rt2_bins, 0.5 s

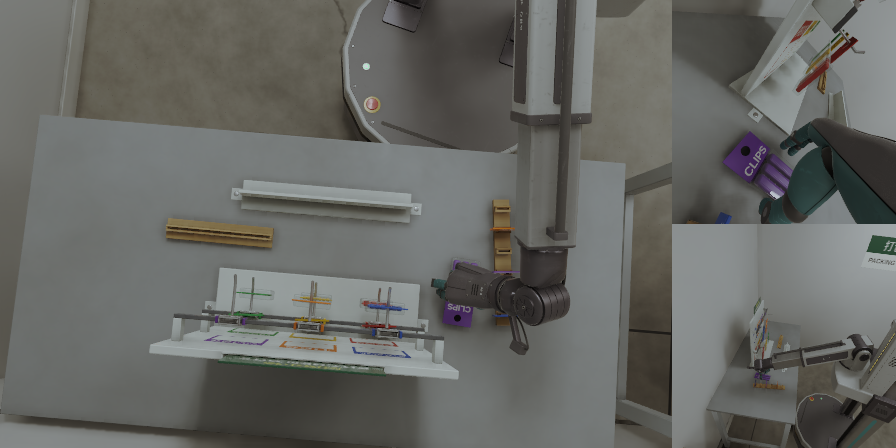R 631 142 772, -10 9 -99, 18 -98 -10, 69, tips 15 5 122, 24 90 123, 6 90 123, -8 31 79, -18 32 70. Base. Camera 714 -91 2066, -9 -3 -99, -34 94 0

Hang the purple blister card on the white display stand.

0 128 128 117 128 128 128 104 128 132 128 128 121 128 128 121 128 128 128 128 128 128 128 128 128 128
